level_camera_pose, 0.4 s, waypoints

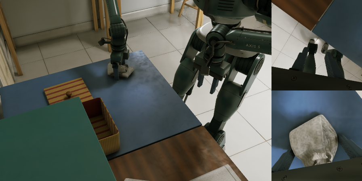R -85 853 1084, 0 100 0, 21 0 98, 104. L 242 696 784, -2 100 2, -74 -3 67, 41. Base. Camera 865, -1 67 74, 100 1 0
R479713521500600500521500598104 L561674446498600502426497567041 B500500500

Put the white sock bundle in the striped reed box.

R479713521500600500522500598076 L560674446
